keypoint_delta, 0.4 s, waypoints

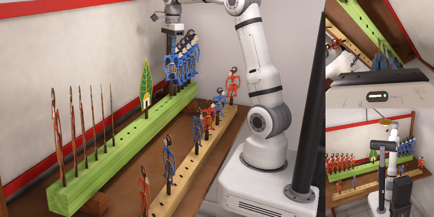R 42 317 1451, -1 100 -1, -52 1 86, 2. Base. Camera 1468, 0 38 93, 100 0 0

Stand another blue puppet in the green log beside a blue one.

R499501495498500504502500496
